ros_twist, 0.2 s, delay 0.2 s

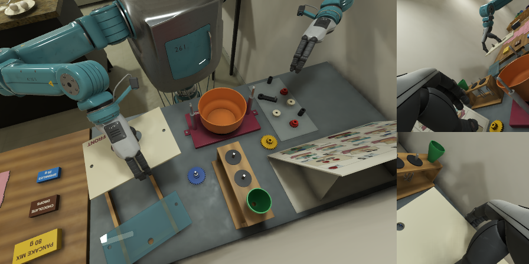R 488 -346 171, 0 0 -100, 99 -10 0, 85, tips 15 -4 124, 21 97 125, 4 96 126. L 494 187 203, 21 -45 -87, -37 78 -50, 27, tips 15 -26 124, 21 -68 125, 4 -68 125. Base. Camera 737 -277 603, -46 20 -87, 52 85 -8

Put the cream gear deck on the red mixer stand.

right_twist: {linear: {x: -0.019, y: 0.220, z: 0.045}, angular: {x: 0.01, y: 0.04, z: -0.12}}
right_gripper: {position: 0.070}
right_thumb: {thumb_x: 0.000, thumb_y: 0.000, thumb_z: 0.000}
right_index: {index_x: 0.000, index_y: 0.000, index_z: 0.000}
right_middle: {middle_x: 0.000, middle_y: 0.000, middle_z: 0.000}
left_twist: {linear: {x: 0.000, y: 0.000, z: 0.000}, angular: {x: 0.00, y: 0.00, z: 0.00}}
left_gripper: {position: 0.027}
left_thumb: {thumb_x: 0.000, thumb_y: 0.000, thumb_z: 0.000}
left_index: {index_x: 0.000, index_y: 0.000, index_z: 0.000}
left_middle: {middle_x: 0.000, middle_y: 0.000, middle_z: 0.000}
cmd_vel: {linear: {x: 0.000, y: 0.000}, angular: {z: 0.00}}
